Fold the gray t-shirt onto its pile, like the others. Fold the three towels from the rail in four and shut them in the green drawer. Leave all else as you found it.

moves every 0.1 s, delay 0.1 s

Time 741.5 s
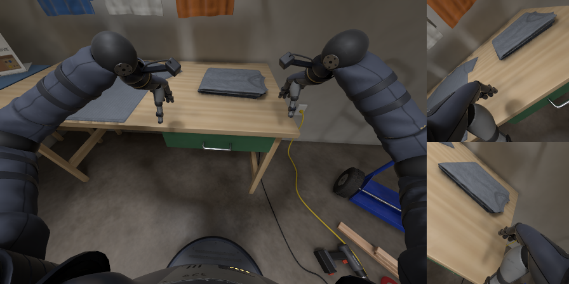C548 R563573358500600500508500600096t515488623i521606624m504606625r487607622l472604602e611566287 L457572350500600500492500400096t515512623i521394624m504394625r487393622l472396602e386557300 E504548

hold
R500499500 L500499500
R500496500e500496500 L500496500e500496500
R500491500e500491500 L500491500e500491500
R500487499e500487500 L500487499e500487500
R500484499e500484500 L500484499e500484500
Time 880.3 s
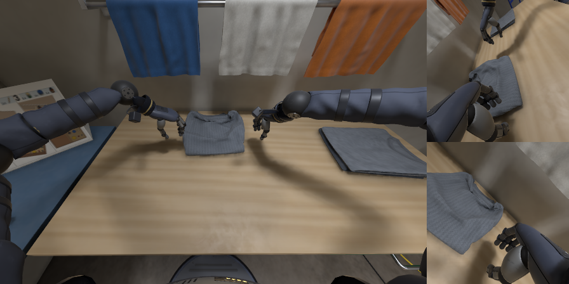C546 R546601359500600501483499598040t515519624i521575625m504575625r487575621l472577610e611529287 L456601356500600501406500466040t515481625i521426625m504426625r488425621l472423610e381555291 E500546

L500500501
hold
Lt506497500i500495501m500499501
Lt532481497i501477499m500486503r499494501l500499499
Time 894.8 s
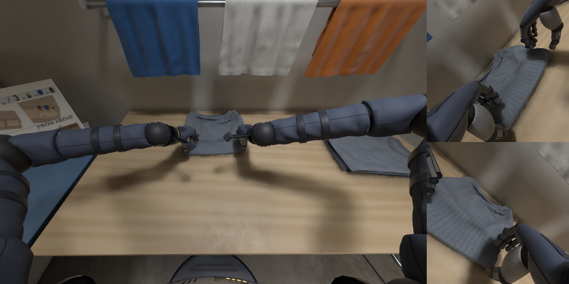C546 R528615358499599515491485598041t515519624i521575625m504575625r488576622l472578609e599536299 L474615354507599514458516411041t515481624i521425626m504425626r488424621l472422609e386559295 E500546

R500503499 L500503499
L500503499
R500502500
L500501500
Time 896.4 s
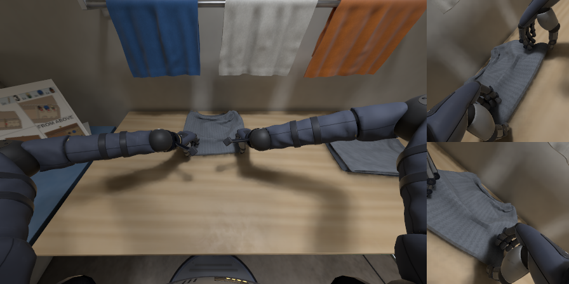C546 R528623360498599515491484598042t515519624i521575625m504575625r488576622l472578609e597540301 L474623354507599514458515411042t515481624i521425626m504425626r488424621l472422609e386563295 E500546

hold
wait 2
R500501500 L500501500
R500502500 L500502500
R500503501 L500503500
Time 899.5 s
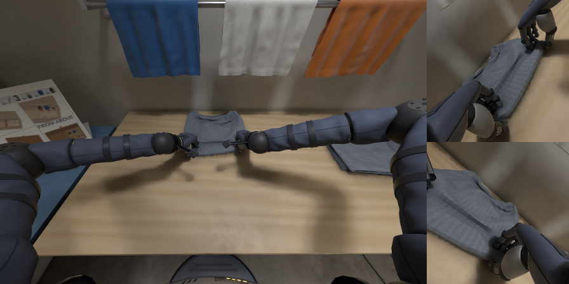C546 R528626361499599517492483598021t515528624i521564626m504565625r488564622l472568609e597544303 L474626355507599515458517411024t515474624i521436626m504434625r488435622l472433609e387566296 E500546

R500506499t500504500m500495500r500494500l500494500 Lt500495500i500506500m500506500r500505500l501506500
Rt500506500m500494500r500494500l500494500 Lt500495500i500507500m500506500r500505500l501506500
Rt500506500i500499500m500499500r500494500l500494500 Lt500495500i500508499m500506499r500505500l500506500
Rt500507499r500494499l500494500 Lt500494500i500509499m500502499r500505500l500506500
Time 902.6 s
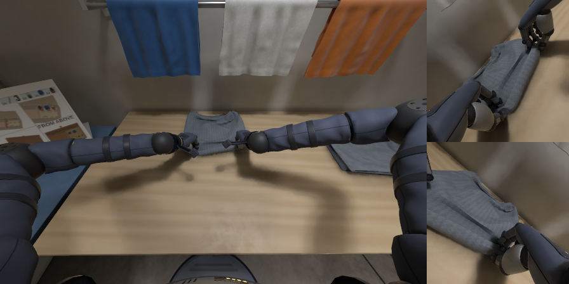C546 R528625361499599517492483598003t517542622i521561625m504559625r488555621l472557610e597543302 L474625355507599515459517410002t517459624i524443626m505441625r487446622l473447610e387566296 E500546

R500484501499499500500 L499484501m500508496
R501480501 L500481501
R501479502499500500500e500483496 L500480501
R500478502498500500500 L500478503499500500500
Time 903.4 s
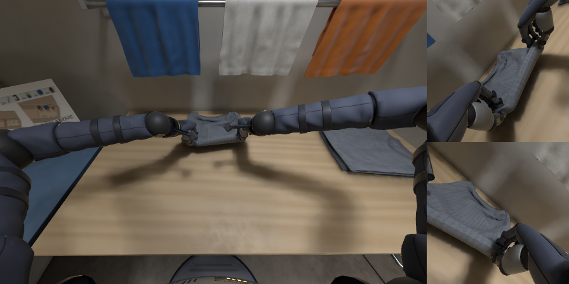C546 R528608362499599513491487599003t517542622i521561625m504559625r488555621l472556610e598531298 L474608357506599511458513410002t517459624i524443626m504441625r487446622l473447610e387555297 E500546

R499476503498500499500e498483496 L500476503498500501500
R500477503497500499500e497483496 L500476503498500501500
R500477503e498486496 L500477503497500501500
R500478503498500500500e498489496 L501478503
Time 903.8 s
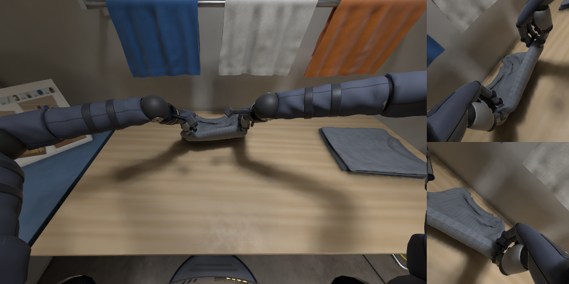C546 R528598363500600509491491599003t517542622i521561625m504559625r488555621l472556610e597525297 L474598358504600508458509410002t517459624i524443626m504442625r487446622l473447610e388549297 E500546

R500479503498500500500 L501479504498500501500
R500481503498500500500 L500481503498500501500
R500482503498500500500 L500482503499500501500
R500484503498500500500 L500484502499500501500
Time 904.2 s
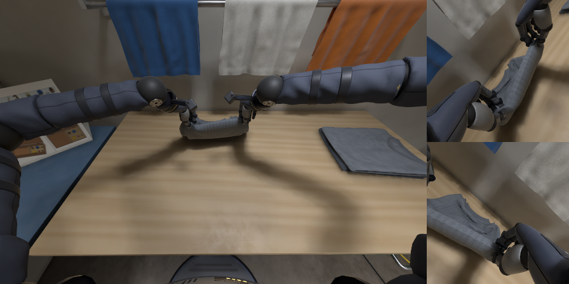C546 R528589364500600506491494599003t517542622i521561625m504559625r488555621l472556610e597521295 L474589359503600505458506410002t517459624i524443626m504442625r487447622l473447610e390545298 E500546

R500486502 L500486502499500501500
R500492501 L500492501
L500497500
hold
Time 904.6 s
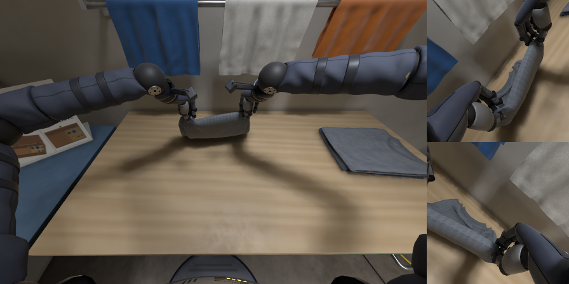C546 R528583365500600504491496599003t517542622i521561625m504559625r488555621l472556610e596519294 L474584360502600504457504410002t517459624i524443626m504442625r487447622l473447610e391542299 E500546

hold
hold
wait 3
R500498500 L500499500
R500495500e498493500 L500496500e500494500
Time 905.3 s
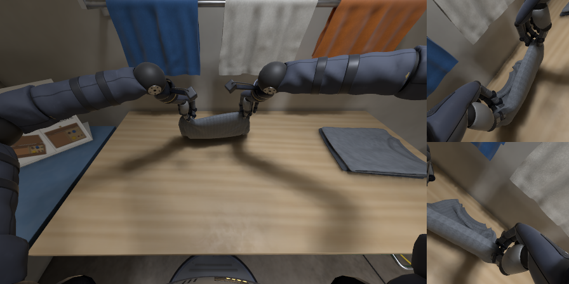C546 R528584365500600504491496599003t517542622i521561625m504559625r488555621l472556610e596519294 L474583360502600504457504410002t517459624i524443626m504442625r487447622l473447610e391542299 E500546

R500490499e498487500 L500490500e500489500
R500485499e499484500 L500485499e500485500
R500481499e499482500 L500481499e500482500
R500477500e500480500 L500477500e500479500
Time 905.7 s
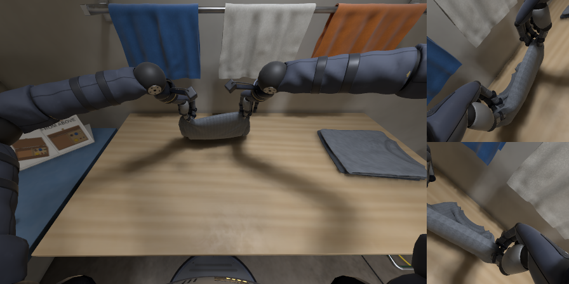C546 R528583365500600504491496599003t517542622i521561625m504559625r488555621l472556610e596519294 L474583360502600504457504410002t517459624i524443626m504442625r487447622l473447610e391543299 E500546

R500473500e500477499 L500473500e501476500
R501476500e500478500 L500476499e500478500
R501478500e500478500 L500478499e500479500
R500479500e499479501 L500479500e500479500
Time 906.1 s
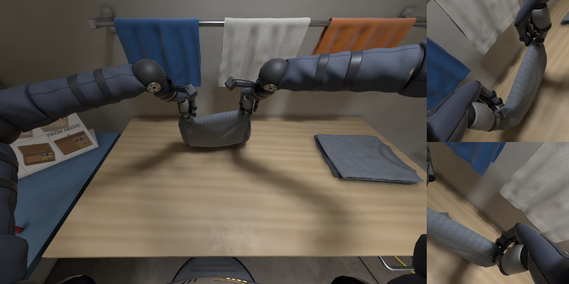C546 R528582365500600504491496599003t517542622i521561625m504559625r488555621l472556610e596519294 L474582360502600504457504410002t517459624i524443626m504442625r487447622l473447610e391542299 E500546

R500478500e499479500 L500479501e500478500
R500479499e500480500 L500479500e500479500
R500480499e500480500 L500480499e500480500
R500479499e499480500 L500479499e500480500
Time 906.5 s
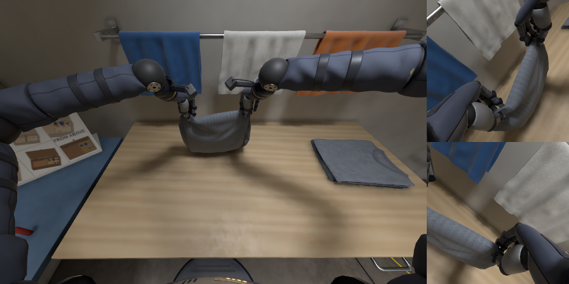C546 R528582365500600504491496599003t517542622i521561625m504559625r488555621l472556610e596519294 L474582360502600504457504410002t517459624i524443626m504442625r487447622l473447610e391542299 E500546

R500481500e499481501 L499482500e500481500
R500481500e499480501 L499480500e500480500
R500479500e499479501 L500479500e500479500
R500477500e500479500 L500478500e501478500
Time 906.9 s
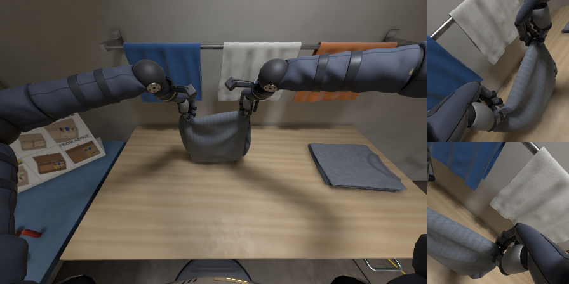C546 R528582365500600504491496599003t517542622i521561625m504559625r488555621l472556610e596519294 L474582360502600504457504410002t517459624i524443626m504442625r487447622l473447610e391542299 E500546

R500478499e500480500 L500478499e500479500
R500479499e500480500 L500479499e500480500
R500480500e499480500 L500480500e500480500
R500482500e499481501 L500482500e500482500
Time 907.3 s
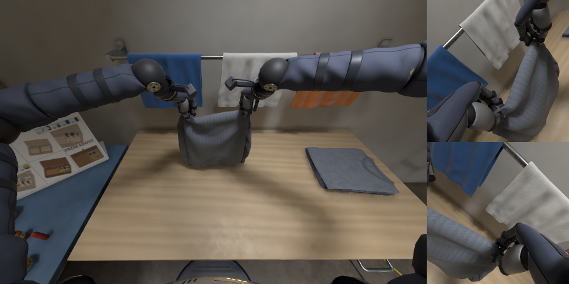C546 R528582365500600504491496599003t517542622i521561625m504559625r488555621l472556610e596519294 L474582360502600504457504410002t517459624i524443626m504442625r487447622l473447610e391542299 E500546

R500480500e500480501 L500480500e500480500
R501479500e500479500 L500479499e500478500
R501479499e500479500 L500479499e500479500
R500480499e499480501 L500480499e500480500
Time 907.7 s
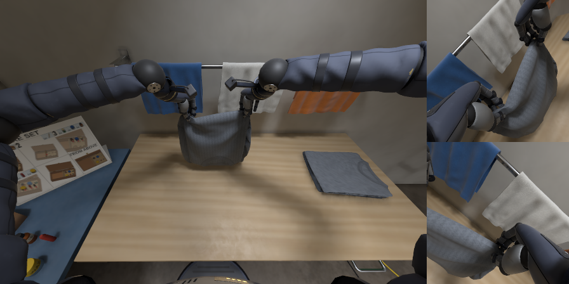C546 R528582365500600504491496599003t517542622i521561625m504559625r488555621l472556610e596519294 L474582360502600504457504410002t517459624i524443626m504442625r487447622l473447610e391542299 E500546

R500482500e499480501 L500482500e500481500
R500487500e499483502 L500487500e500483500
R500491500e499489501 L500492500e500489500
Re500496500 L500496500
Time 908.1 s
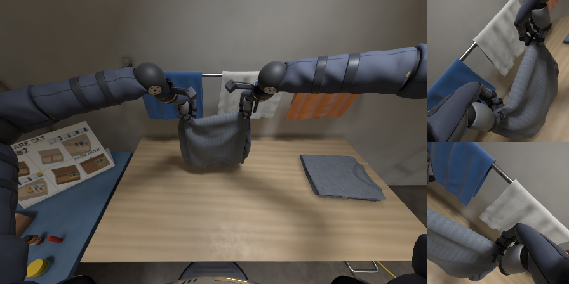C546 R528584365500600504491496599003t517542622i521561625m504559625r488555621l472556610e596519294 L474584360502600504457504410002t517459624i524443626m504442625r487447622l473447610e391542299 E500546

hold
hold
hold
hold
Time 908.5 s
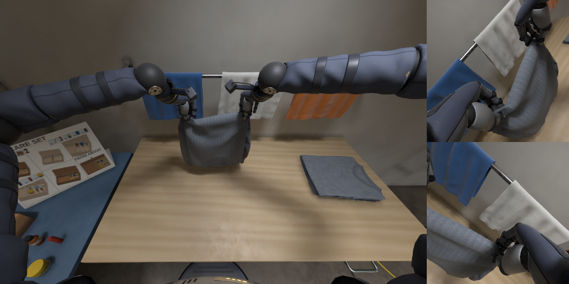C546 R528584365500600504491496599003t517542622i521561625m504559625r488555621l472556610e596518294 L474584360502600504457504410002t517459624i524443626m504442625r487447622l473447610e391542299 E500546

R500499499
hold
hold
hold
hold
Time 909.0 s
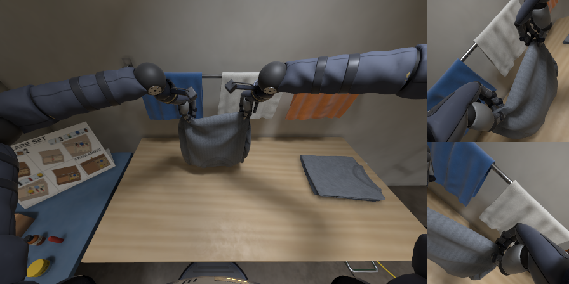C546 R528584365500600504491496599003t517542622i521561625m504559625r488555621l472556610e596518294 L474584360502600504457504410002t517459624i524443626m504442625r487447622l473447610e391542299 E500546

hold
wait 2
B500500501
B500500504
B500500511
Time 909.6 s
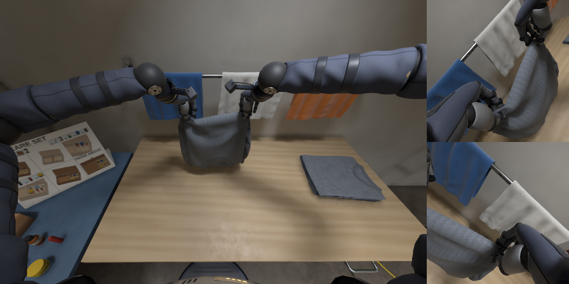C546 R528584365500600504491496599003t517542622i521561625m504559625r488555621l472556610e596518294 L474584360502600504457504410002t517459624i524443626m504442625r487447622l473447610e391542299 E500546

B500500518
B500500525
R498499500 L497499499 B500500531
R498499500 B500500537
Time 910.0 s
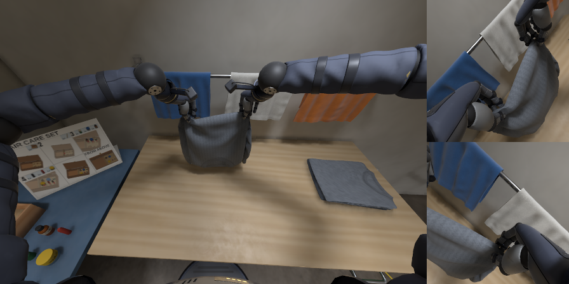C546 R528584365499600504491496599003t517542622i521561625m504559625r488555621l472556610e597518293 L474584360502600504457504410002t517459624i524443626m504442625r487447622l473447610e392542300 E500546

B500500543
B500500549
Ri500483494 L499500500500499500500 B500500554
Rm500491496 B500500559
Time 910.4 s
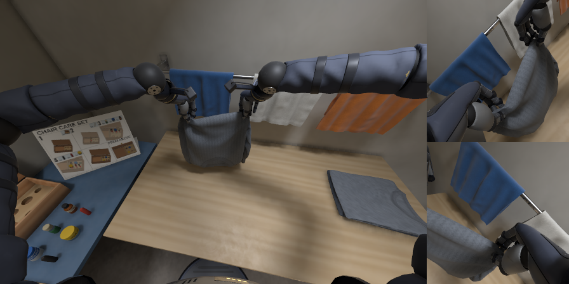C546 R528583365499600504491496599003t517542622i521561625m504559625r488555621l472556610e597518292 L474584360502600504457504410002t517459624i524443626m504442625r487447622l473447610e392542301 E500546

L499500499 B500500564
R498499499r500499500 B500500568
Rt501526487 L499499499 B500500571
Rm501491496 B500500575
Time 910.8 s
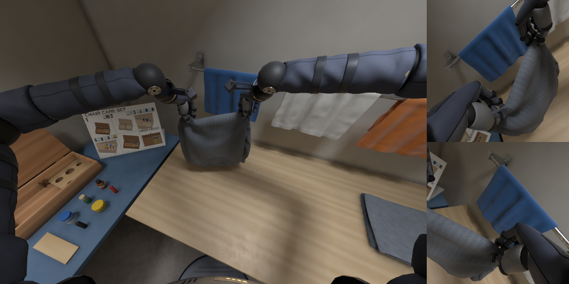C546 R527583365500600504491496599003t518542622i522561625m503559625r488555621l472556610e598518291 L474584360502600504458504409002t517459624i524443626m504442625r487447622l473447610e393542301 E500546

B500500578
B500500580
B500500582
B500500584
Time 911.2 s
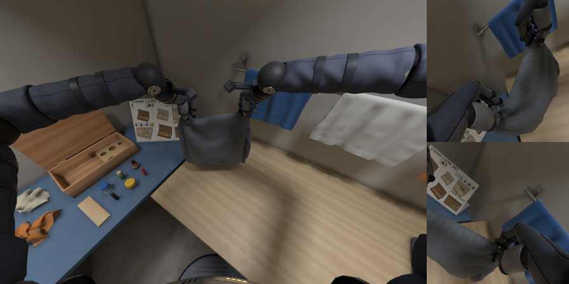C546 R527583365500600504491496599002t519543622i522561625m504559625r488554621l472556610e598518291 L474584360502600504458504409002t516459624i524443626m504441625r487446622l473447610e393542302 E500546

L499499499 B500500584
B500500584
B500500584
B500500584
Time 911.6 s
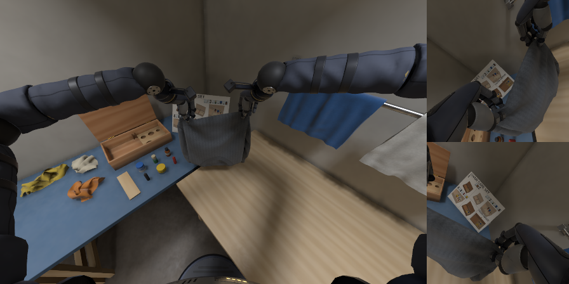C546 R527583365500600504491496599002t519543622i522561625m504558625r488554621l472556610e598518291 L473584360502600504458504409002t516459624i524443626m504441625r487446623l473447610e393542302 E500546

B500500582
B500500580
B500500577
Rm501491496 Lr501502499 B500500574
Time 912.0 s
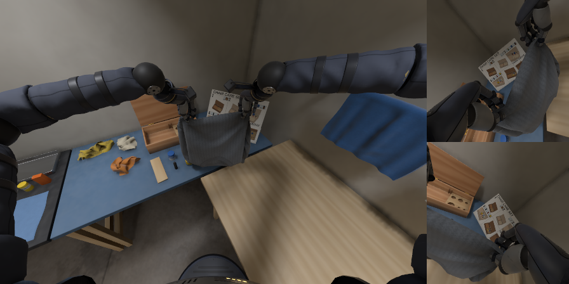C546 R527583365500600504491496599002t520543622i522561625m504558625r488554621l472556610e598518291 L474584360502600504458504409002t516459624i524444626m504441625r487446623l473447610e393542301 E500546

B500500571
B500500567
Rm500491496 L501500499 B500500562
R501500500 B500500557
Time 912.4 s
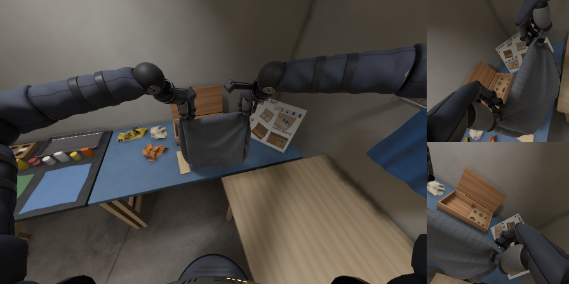C546 R527583365500600504491496599002t520543622i522561625m505558625r488554621l472556610e598518292 L474584360502600504458504409002t515459624i524444626m504441625r487446623l473447610e393542301 E500546

B500500552
B500500547
L501499500 B500500541
R501499499 B500500535
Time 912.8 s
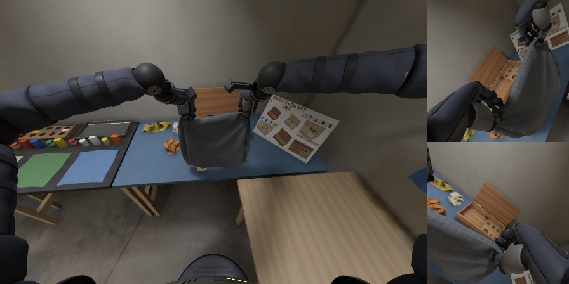C546 R527584365500600504491496599002t520543622i522562625m504558625r488554621l472556610e597518293 L474584360502600504458504409002t515459624i524444626m504441625r487446623l473447610e392542300 E500546

L501499499 B500500529
B500500522
R502500499 L501499500 B500500515
L502499500 B500500509
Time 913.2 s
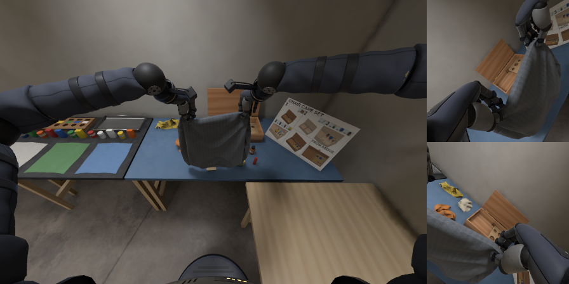C546 R528583365500600504491496599002t520543622i522562625m504558625r488554621l472556610e596518294 L474584360502600504458504409002t515459624i524444626m504441625r487446623l473447610e392542299 E500546

B499500503
B496500500
B490500499
L500499498 B484500500
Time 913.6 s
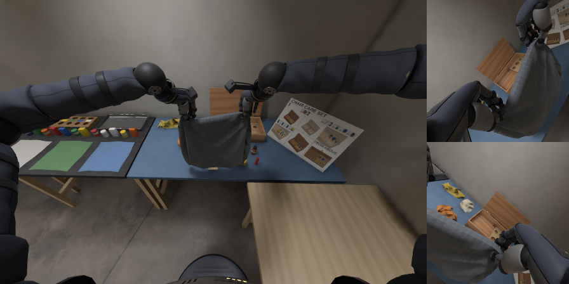C546 R528584365500600504491496600002t520543622i522562625m504558625r488554621l472556610e596518294 L474584360502600503458504409002t515459624i524444626m504441625r487446623l473447610e391541299 E500546

B479500500
B473500500
B468500500
B463500500
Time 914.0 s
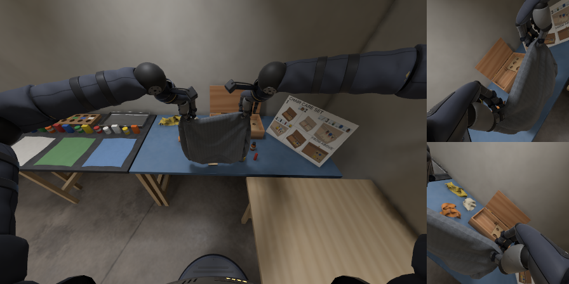C546 R528584365500600504491496599002t520543622i522562625m504558625r488554621l472556610e596518295 L474584360502600504458504409002t515459624i524444626m504441625r487446623l473447610e391541300 E500546

B458500500
B453500500
B448500500
B444500500
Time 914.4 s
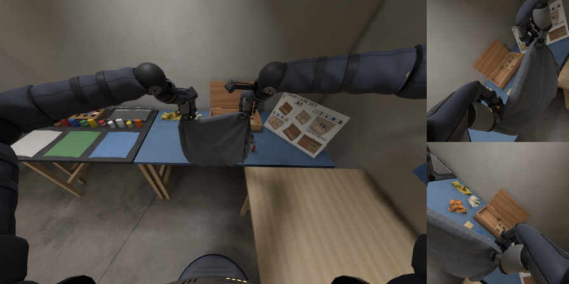C546 R528584365500600504491496600002t520543622i522562625m504558625r488554621l472556610e596518296 L474584360502600503458504409002t515459624i524444626m504441625r487446623l473447610e391541301 E500546

B441500500
B438500500
B435500500
B432500500
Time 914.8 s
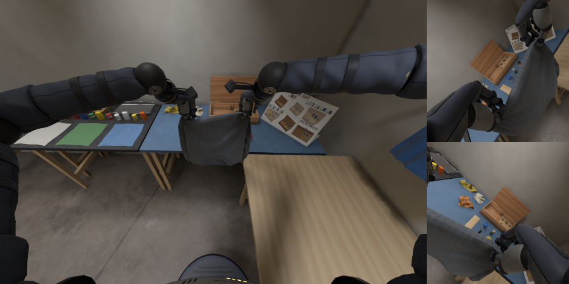C546 R528584365500600504491496599002t520543622i522562625m504558625r488554621l472556610e596518297 L474584360502600504458504409002t515459624i524444626m504441625r487446623l473447610e391542302 E500546

B430500500
B429500500
B427500500
B426500500
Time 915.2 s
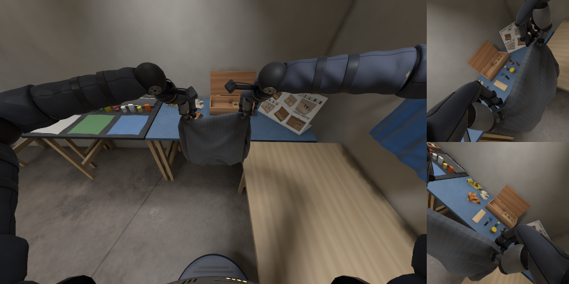C546 R528584365500600504491496599002t520543622i522562625m504558625r488554621l472556610e596518298 L474584360502600504458504409002t515459624i524444626m504441625r487446623l473447610e391542303 E500546

B427500500
B427500500
B427500500
B428500500
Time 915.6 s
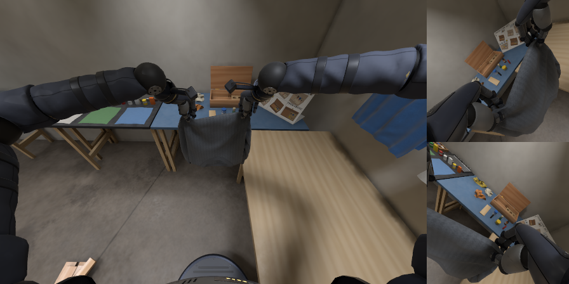C546 R528584365500600504491496599002t520543622i522562625m504558625r488554621l472556610e596518298 L474584360502600504458504409002t515459624i524444626m504441625r487446623l473447610e391542303 E500546

B430500500
B432500500
B435500500
B438500500
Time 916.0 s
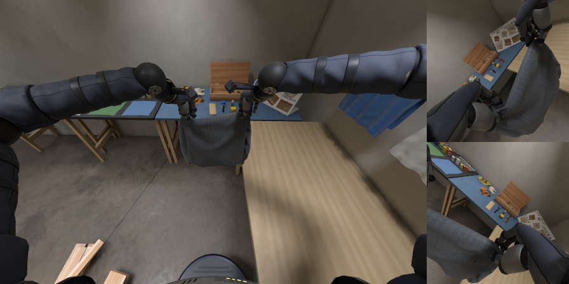C546 R528583365500600504491496599002t520543622i522562625m504558625r488554621l472556610e596519298 L474583360502600504458504409002t515459624i524444626m504441625r487446623l473447610e391542303 E500546

B441501500
B444501500
B448500501
B453500502
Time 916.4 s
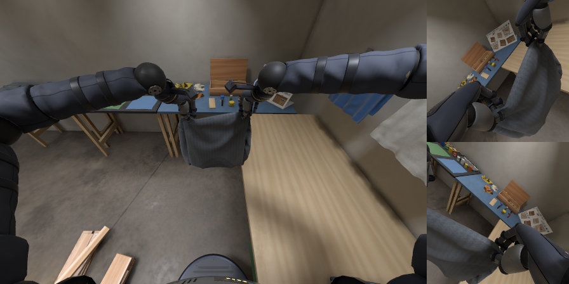C546 R528584365500600504491496599002t520543622i522562625m504558625r488554621l472556610e596519297 L474583360502600504458504409002t515459624i524444626m504441625r487446623l473447610e391542302 E500546

B457500501
B462500500
B467500500
B473500500
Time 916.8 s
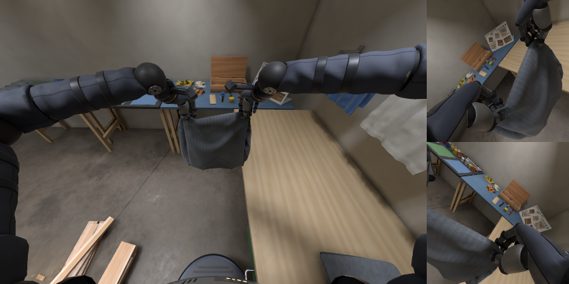C546 R528583365500600504491496599002t520543622i522562625m504558625r488554621l472556610e596519296 L474583360502600504458504409002t515459624i524444626m504441625r487446623l473447610e391542301 E500546

B478500500
B484500500
B490500500
B495500500
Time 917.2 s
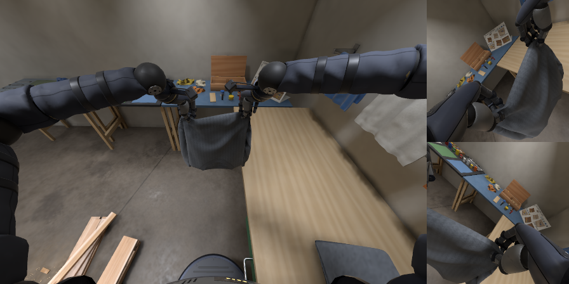C546 R528583365500600504491496599002t520543622i522562625m504558625r488554621l472556610e596519295 L474583360502600504458504409002t515459624i524444626m504441625r487446623l473447610e391542300 E500546

B499500499
B500500497
B500500494
B500500492
